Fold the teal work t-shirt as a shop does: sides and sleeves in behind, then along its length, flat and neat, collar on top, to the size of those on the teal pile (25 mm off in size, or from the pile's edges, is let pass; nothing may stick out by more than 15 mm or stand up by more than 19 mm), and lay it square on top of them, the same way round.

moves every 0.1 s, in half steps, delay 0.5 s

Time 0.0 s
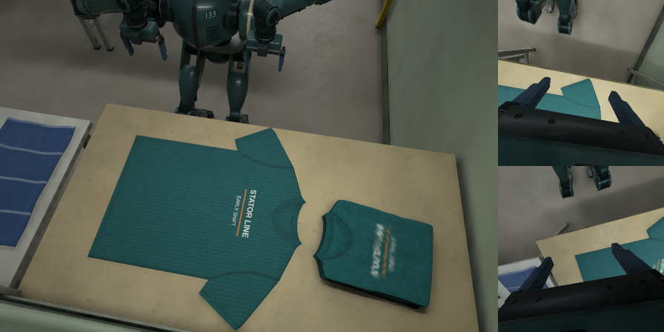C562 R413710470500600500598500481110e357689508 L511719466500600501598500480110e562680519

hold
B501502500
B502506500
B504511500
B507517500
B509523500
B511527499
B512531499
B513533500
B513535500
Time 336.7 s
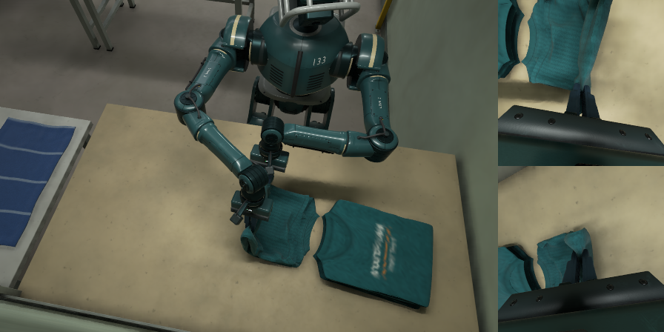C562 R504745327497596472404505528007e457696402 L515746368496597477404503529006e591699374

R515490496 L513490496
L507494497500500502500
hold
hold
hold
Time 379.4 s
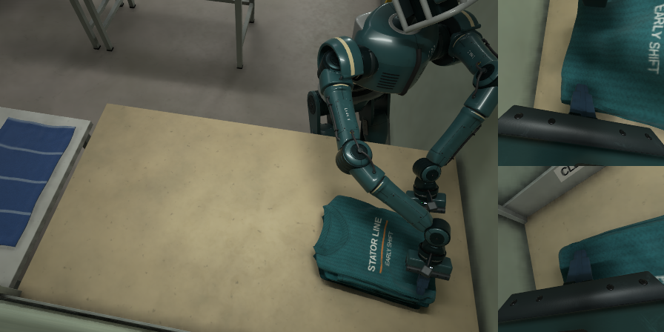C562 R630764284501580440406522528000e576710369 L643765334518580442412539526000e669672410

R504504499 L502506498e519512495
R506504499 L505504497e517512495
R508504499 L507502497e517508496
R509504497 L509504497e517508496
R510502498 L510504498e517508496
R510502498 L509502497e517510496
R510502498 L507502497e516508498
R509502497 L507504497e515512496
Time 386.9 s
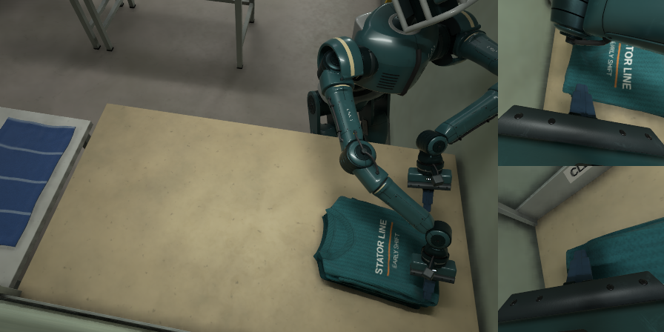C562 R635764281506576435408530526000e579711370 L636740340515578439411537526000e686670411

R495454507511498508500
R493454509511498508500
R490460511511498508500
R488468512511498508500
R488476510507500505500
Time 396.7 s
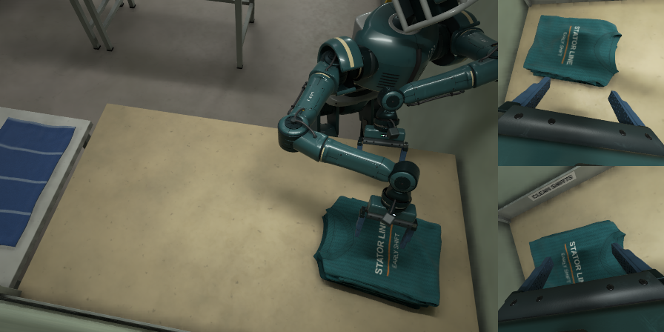C562 R591727313496589454404510528110e530692378 L600729370500580439406521527110e670661415

R479500515 L499498506
R466498525500500498500 L498496510502500500500
R456498534502500498500 L498496514
R445498542502500498500 L499496518502500500500
R438496547502500498500 L499496520504500501500
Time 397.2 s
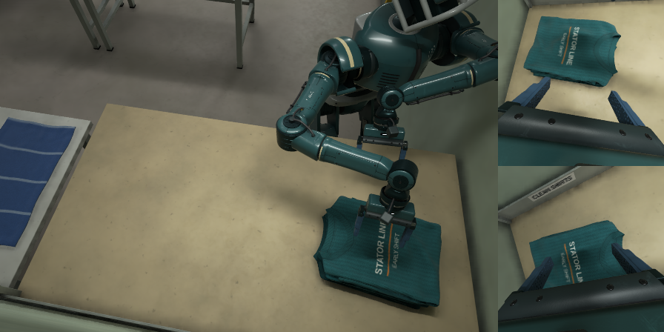C562 R591726314496589454405511528110e529692378 L600729371500579439406521527110e670661415

R436498549503500496500 L499496520
R436498547503500496500 L499496520502500498500
R436498547 L499496520504500499500
R438498549502500498500 L499496520504498501500
R438498549503500496500 L499494520504498501500
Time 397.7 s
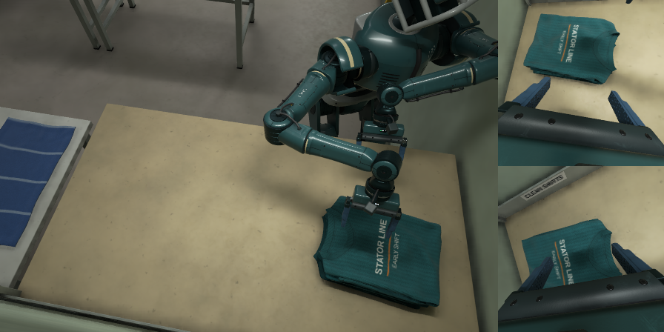C562 R581726321497589454405511528110e519693385 L599728374500580440406520527110e670660415

R436496547 L499494522
R436498547504500499500 L499496520502500500500
R438498549504500499500 L499496520504500501500
R436498549502500498500 L499496520
R436498549503500496500e474516577 L499496520502500500500
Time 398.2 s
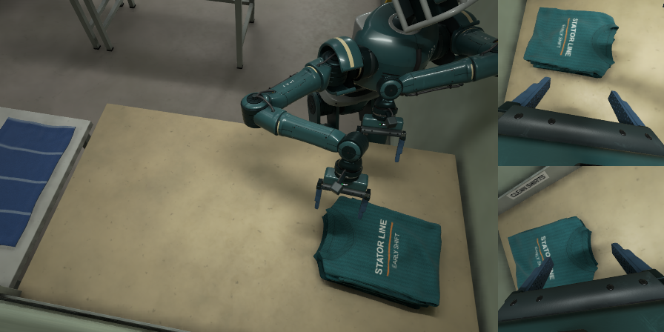C562 R563725334500590456405514528110e504695402 L599727379500582443406519528110e670659416

R438496547e481520574 L499496520504498501500e497492506
R438496545502500498500e487520573 L499494520504498499500e495490505
R443498544502500498500 L499494518
R450500539502500498500 L500498516502500500500
R464498527502500498500 L498498512
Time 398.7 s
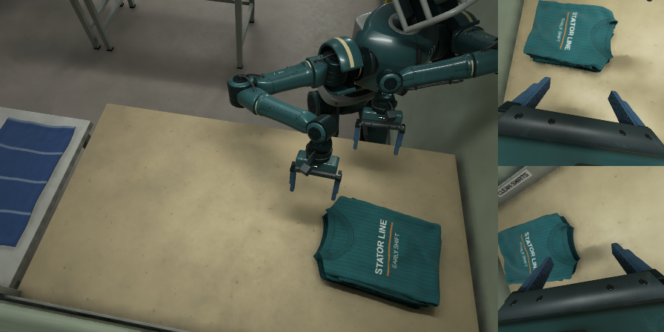C562 R546725348502590457405515528110e494698422 L599725385500583445406518528110e671657417

R477500519 L499498508502500500500
R486500510
hold
hold
hold
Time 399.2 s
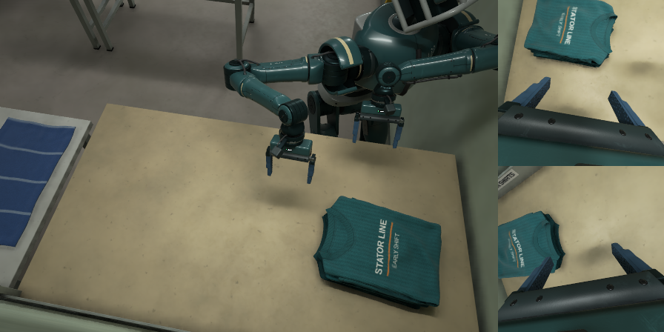C562 R530724360504591459406517528110e490702442 L599724390500585447406518528110e670656418

hold
hold
hold
hold
hold
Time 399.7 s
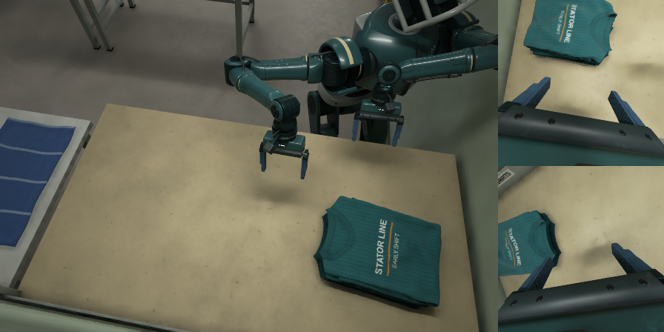C562 R526724362505591459406517528110e490703446 L599724391500585448406517528110e670656418

hold
hold
hold
hold
hold
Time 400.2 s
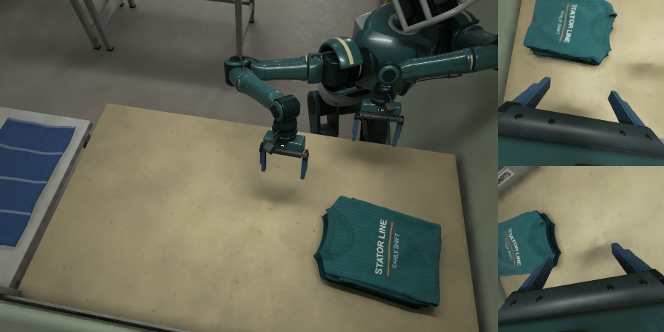C562 R526724362505591459406517528110e490703445 L599724391500585448405517528110e670656418

done
